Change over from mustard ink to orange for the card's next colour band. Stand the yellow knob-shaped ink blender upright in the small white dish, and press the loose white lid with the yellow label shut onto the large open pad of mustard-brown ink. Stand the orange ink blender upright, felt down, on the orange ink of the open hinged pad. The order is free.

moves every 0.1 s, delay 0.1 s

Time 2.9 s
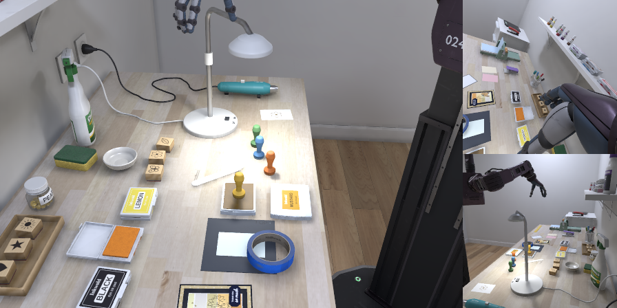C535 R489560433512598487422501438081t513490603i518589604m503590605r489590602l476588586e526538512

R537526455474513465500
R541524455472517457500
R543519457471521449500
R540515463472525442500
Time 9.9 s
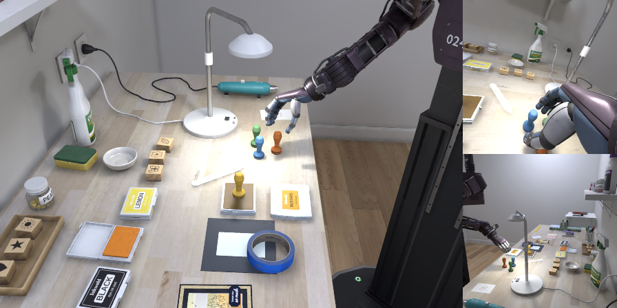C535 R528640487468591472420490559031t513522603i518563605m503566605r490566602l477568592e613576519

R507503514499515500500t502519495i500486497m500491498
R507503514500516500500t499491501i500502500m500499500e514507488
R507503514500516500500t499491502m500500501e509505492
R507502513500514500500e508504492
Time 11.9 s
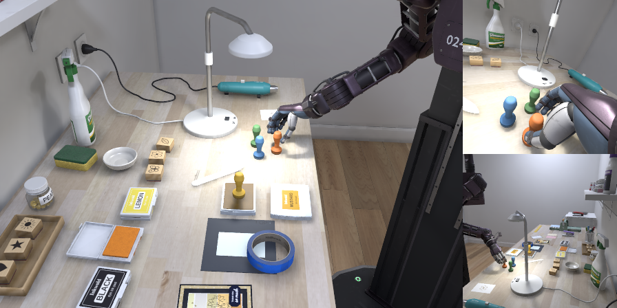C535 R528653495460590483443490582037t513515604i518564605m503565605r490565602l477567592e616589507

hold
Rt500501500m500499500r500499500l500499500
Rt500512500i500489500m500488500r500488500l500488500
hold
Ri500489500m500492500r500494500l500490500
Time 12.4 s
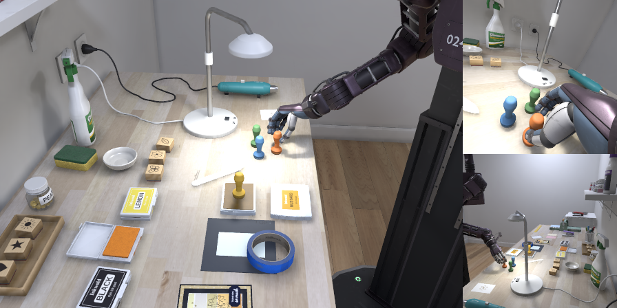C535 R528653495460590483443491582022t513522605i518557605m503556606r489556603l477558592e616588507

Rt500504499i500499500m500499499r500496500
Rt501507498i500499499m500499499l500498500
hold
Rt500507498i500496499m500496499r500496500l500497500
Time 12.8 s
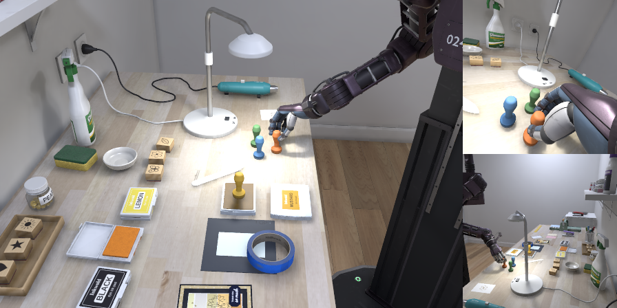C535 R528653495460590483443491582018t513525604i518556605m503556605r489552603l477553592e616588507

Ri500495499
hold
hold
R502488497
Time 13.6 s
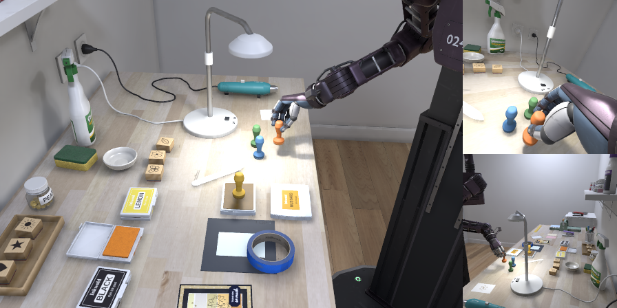C535 R529640492460590483443491582018t513525604i518555605m503555605r490549603l477551592e618584510

R476471466501496505500e477518498
R464487460501495506500e466531488
R459497458501494506500e460535482
R457502458501494506500e458534478
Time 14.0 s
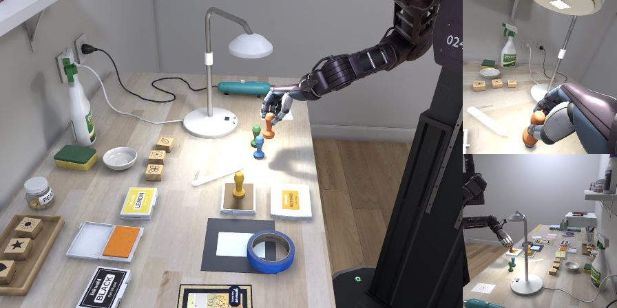C535 R514633475455587481438484577018t513525604i518555605m503555605r490549603l477551592e606594507

R458503458501494506500e459530476
R458503458501494506500e458526475
R458504459501494506500e459522473
R457504459501494506500e460518472
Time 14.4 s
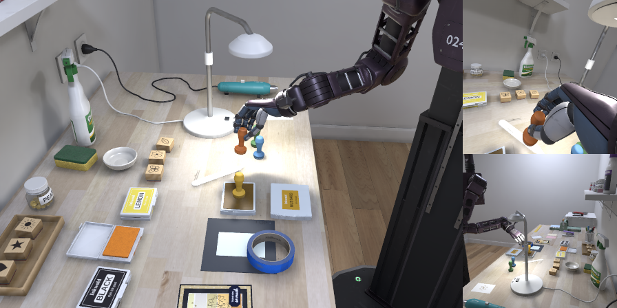C535 R499634461450584479434479572018t513525604i518555605m503555605r490549603l477551592e589606496

R458503459501494506500e460514472
R457503459501493503500e457510474
R457503460501491499500e454505476
R457503461501489496500e452500477
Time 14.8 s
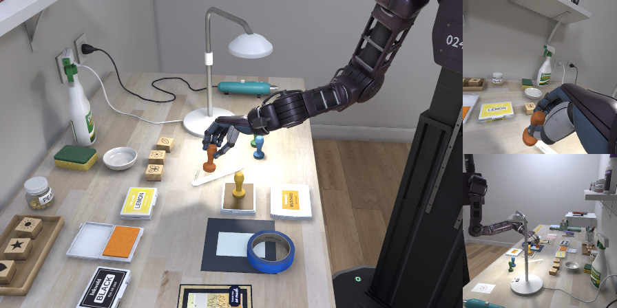C535 R479635443450583475427475564018t513525604i518555605m503555605r490549603l477551592e572610485

R457503460500489495500e452496476
R457503460500489494500e452493474
R457503461500489494500e453489472
R457503461501489494500e454486470
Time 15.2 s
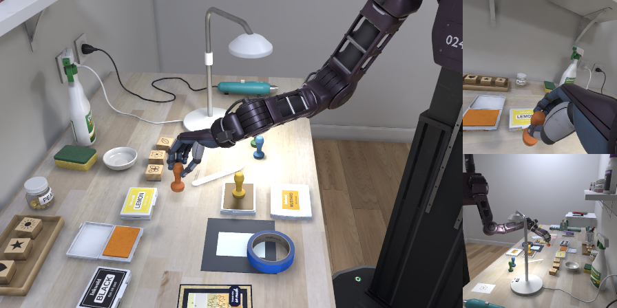C535 R463637429459586469418480553018t513525604i518555605m503555605r490549603l477551592e552607475

R457503461501488494500
R457504460500488494500
R460504462500488494500
R466506468500490494500
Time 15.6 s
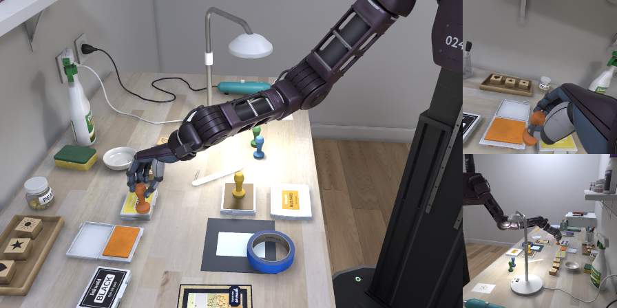C535 R445639414472589465409487539018t513525604i518555605m503555605r490549603l477551592e535599460

R474508474500492496500
R484511483500496498500
R492513491
R498510496
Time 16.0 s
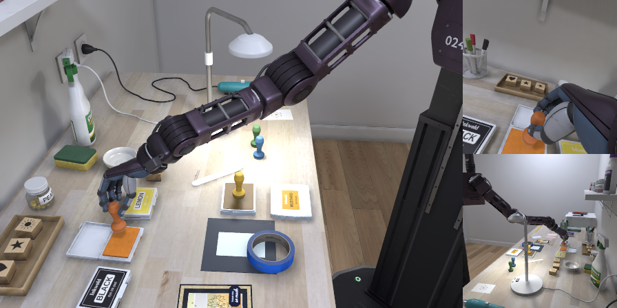C535 R437643406478590463406490533018t513525604i518555605m503555605r490549603l477551592e526590448

hold
hold
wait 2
R502499500
R503499501
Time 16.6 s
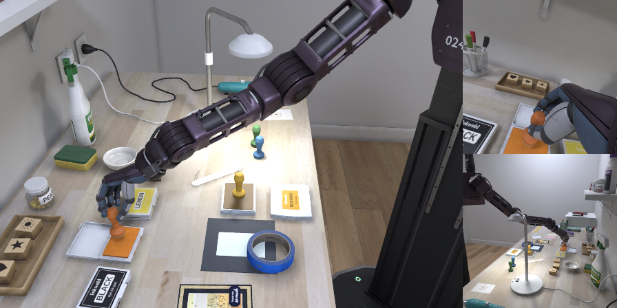C535 R437644406478590463406490533018t513525604i518555605m503555605r490549603l477551592e526590447

hold
hold
R502499500
hold
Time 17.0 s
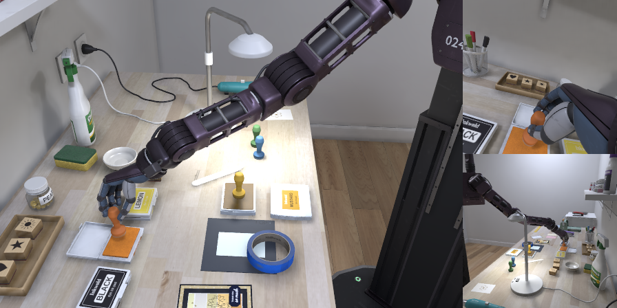C535 R437644406478590463406490533018t513525604i518555605m503555605r490549603l477551592e526591448

hold
R503506500
R504513500
R504514500
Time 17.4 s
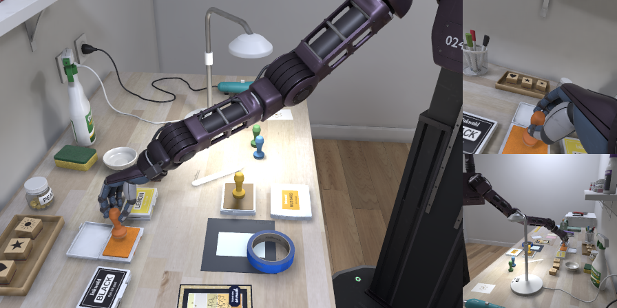C535 R438648406478590463406490533018t513525604i518555605m503555605r490549603l477551592e527591447

R502510500
R502505500
hold
hold
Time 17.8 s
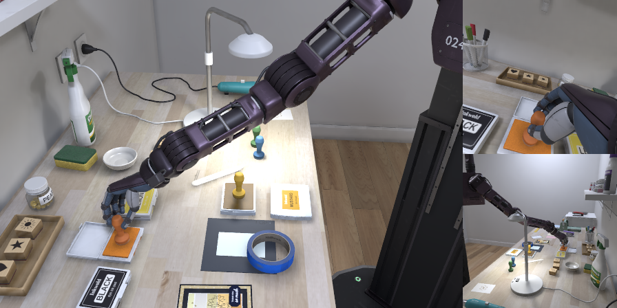C535 R438650406478590463406490533018t513525604i518555605m503555605r490549603l477551592e527590445

R501499500
hold
hold
Rt500503500i499498500m500498500
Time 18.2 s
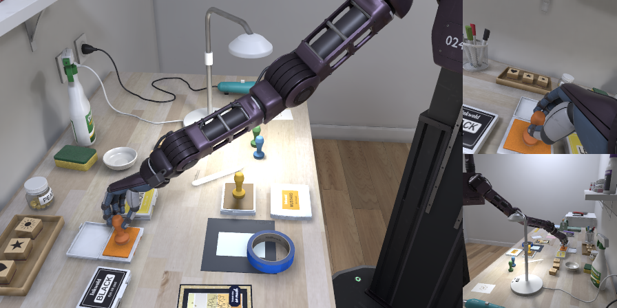C535 R438650406478590463406490533018t513525604i518555605m503555605r490549603l477551592e527590445

Rt499500500i500499500m500499500
Rt500498500i500502500m500502500r500502500l500502500
Rt500496500i500505500m500505500r500505500l500505500
Rt500490500i500511500m500511500r500511500l500514500
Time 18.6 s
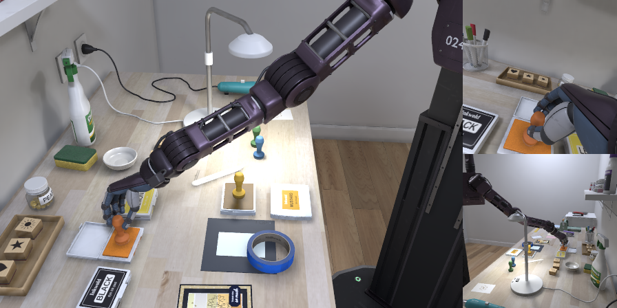C535 R438650406478590463406490533022t512522604i518557605m503557605r489551603l477553592e527590445

Ri500508500m500509500r500515500l500514500
Ri500505500l500511500
hold
hold
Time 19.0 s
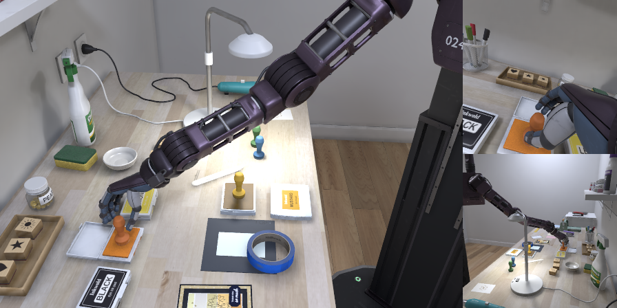C535 R438650406478590463406490533039t512513605i518565605m503566605r489566603l477567592e527590445

hold
R501493501
R502482503
R508469506
R518459510499500500500e512516539
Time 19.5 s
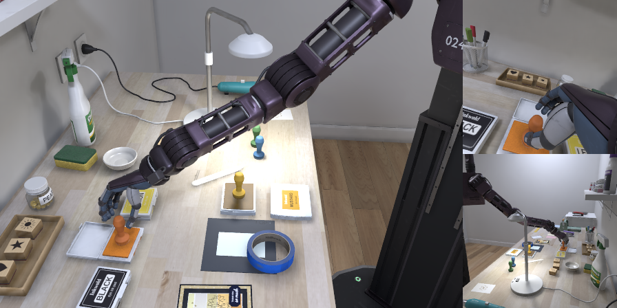C535 R439646407478590463406490533040t512513605i518565605m503566605r489566603l477567592e528593451

R530459513495500502500e518519547
R542467516490500503500
R549476518488500504500
R552481520488500504500
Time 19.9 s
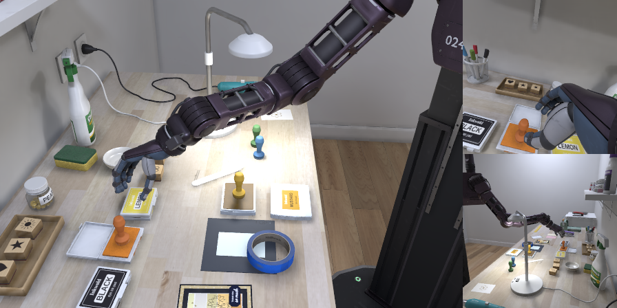C535 R451631412475586456406490534040t512513605i518565605m503566605r489566603l477567592e539601469

R552484523488500504500
R550487527489500504500
R547489532491501503500e544502545
R544490537492501503500
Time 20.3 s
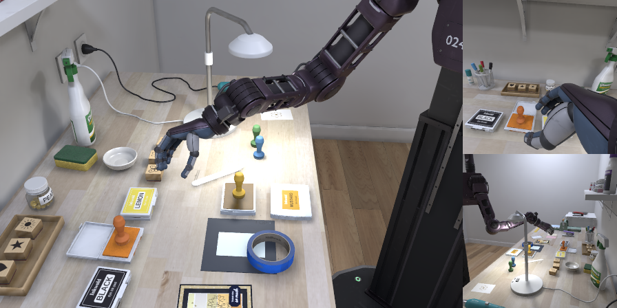C535 R472624422470577443407490536040t512513605i518565605m503566605r489566603l477567592e557606487

R541491539493500503500
R541492539493500502500
R541492539493500502500
R540492539493501502500e552479536
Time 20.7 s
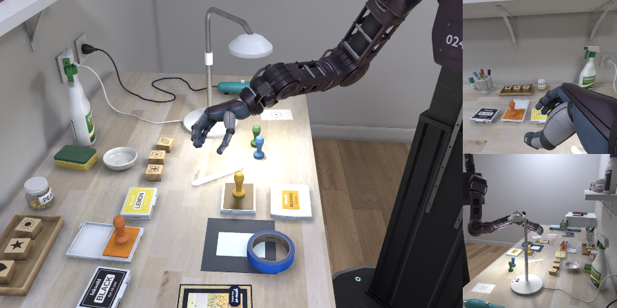C535 R490620439467569435408491537040t512513605i518565605m503566605r489566603l477567592e577601503

R537492536494501503500e550475531
R532493531495500502500e544475524
R526495524496500502500e536478517
R519497517497500501500e526483511
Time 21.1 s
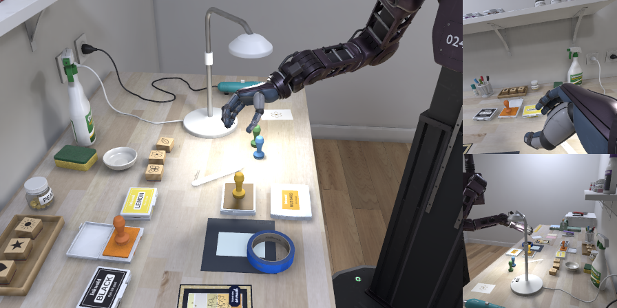C535 R504617452465563431408490538040t512513605i518565605m503566605r489566603l477567592e595592513

R511498510498500501500
R504499504
hold
hold
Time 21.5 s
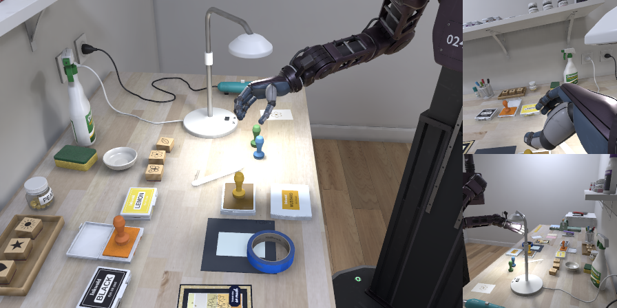C535 R507616455464561429408490538040t512513605i518565605m503566605r489566603l477567592e600589515

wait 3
R500501498
R499501498
hold
R499500498
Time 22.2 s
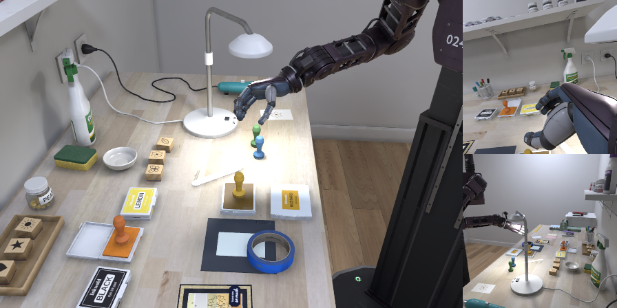C535 R507616455464561429408490538040t512513605i518565605m503566605r489566603l477567592e599589515

hold
hold
hold
R500504499e500504501
R500511499e500511501
